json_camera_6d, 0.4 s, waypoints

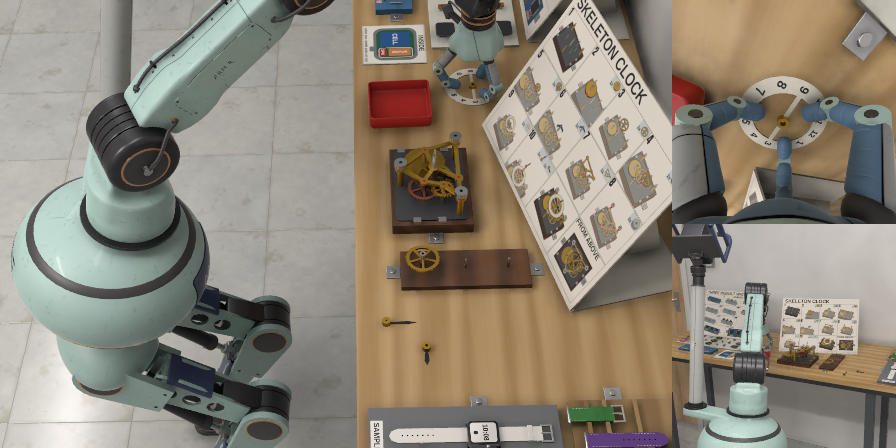R 249 -248 1969, 4 67 74, 100 -3 -3, 43, tips 0 -31 132, 25 15 132, -25 15 132. Base. Camera 1315, -4 -66 -75
{"arm": {"position": [0.249, -0.248, 1.969], "rotation": [0.000, -0.745, 0.667, 0.999, -0.026, -0.030], "gripper": 0.043, "thumb": [0.000, -0.031, 0.132], "index": [0.025, 0.015, 0.132], "middle": [-0.025, 0.015, 0.132]}, "base": [0.000, 0.000, 0.000]}

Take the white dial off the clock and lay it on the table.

{"arm": {"position": [0.249, -0.247, 1.970], "rotation": [-0.002, -0.747, 0.665, 0.999, -0.028, -0.029], "gripper": 0.038, "thumb": [0.000, -0.027, 0.132], "index": [0.020, 0.012, 0.129], "middle": [-0.020, 0.011, 0.129]}, "base": [0.000, 0.000, 0.000]}
